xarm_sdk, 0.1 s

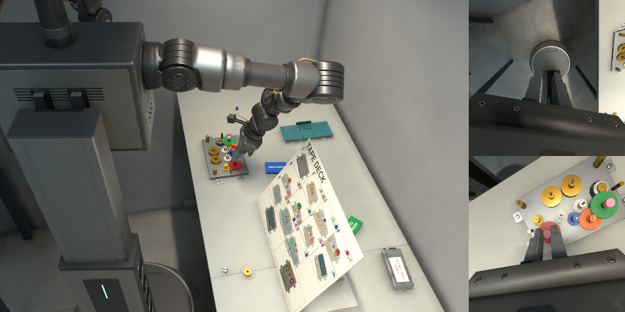R 247 -406 65, 4 44 -90, 100 -9 0, 14. L 371 5 314, 0 0 -100, -34 -94 0, 19. Base. Camera -882 -363 1231, 70 -2 -72, -3 -100 1
right.set_servo_cartesian([247.0, -406.2, 65.4, -180.0, -26.0, 84.7])
right.set_gripper_position(106)
left.set_servo_cartesian([371.5, 5.0, 314.0, -179.9, 0.2, -19.8])
left.set_gripper_position(144)
base.move(0.0, 0.0, 0.0)

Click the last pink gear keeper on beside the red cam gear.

right.set_servo_cartesian([247.1, -406.4, 59.2, -180.0, -25.9, 84.6])
right.set_gripper_position(2)
base.move(0.1, 0.0, 0.0)
